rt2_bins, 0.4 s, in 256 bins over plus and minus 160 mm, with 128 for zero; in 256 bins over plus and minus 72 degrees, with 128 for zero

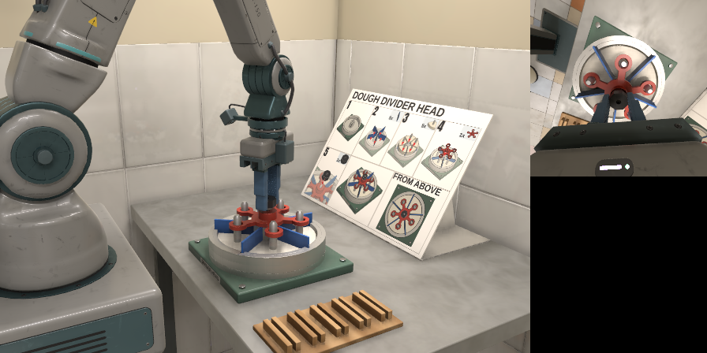R 437 109 942, 0 0 -100, 85 52 0, 30. Base. Camera 23 -659 1257, 45 84 -30, 88 -47 0

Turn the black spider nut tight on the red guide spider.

0 128 128 128 128 128 48 252 128 128 128
